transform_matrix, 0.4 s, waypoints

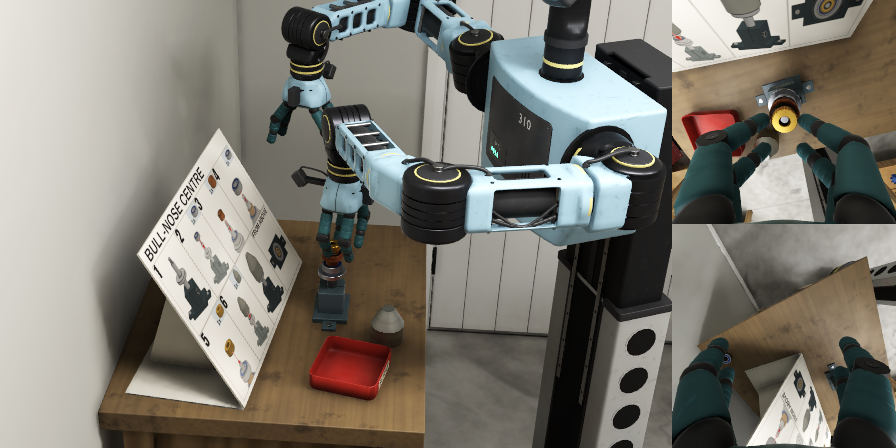R 342 -377 200, 0 0 -100, -65 76 0, 112, tips 19 -66 131, 19 66 131, -19 66 131, -19 -66 131. L 365 -105 140, 0 0 -100, -64 -76 0, 29, tips 18 22 131, 19 -23 131, -19 -22 131, -19 22 131. Base. Camera 895 1344 1108, -29 -81 -52, -95 33 2
right matrix: -0.761 -0.648 -0.003 0.342 -0.648 0.761 0.000 -0.377 0.003 0.002 -1.000 0.200; gripper: 0.112; thumb: 0.019 -0.066 0.131; index: 0.019 0.066 0.131; middle: -0.019 0.066 0.131; ring: -0.019 -0.066 0.131
left matrix: 0.764 -0.645 0.003 0.365 -0.645 -0.764 -0.001 -0.105 0.003 -0.001 -1.000 0.140; gripper: 0.029; thumb: 0.018 0.022 0.131; index: 0.019 -0.023 0.131; middle: -0.019 -0.022 0.131; ring: -0.019 0.022 0.131
base: 0.000 0.000 0.000

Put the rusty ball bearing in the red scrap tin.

right matrix: -0.761 -0.649 -0.004 0.342 -0.649 0.761 0.000 -0.377 0.004 0.002 -1.000 0.200; gripper: 0.089; thumb: 0.019 -0.051 0.131; index: 0.019 0.052 0.131; middle: -0.019 0.052 0.131; ring: -0.019 -0.052 0.131
left matrix: 0.765 -0.644 0.002 0.365 -0.644 -0.765 0.000 -0.105 0.002 -0.001 -1.000 0.139; gripper: 0.019; thumb: 0.018 0.019 0.131; index: 0.019 -0.016 0.131; middle: -0.019 -0.016 0.131; ring: -0.019 0.017 0.131
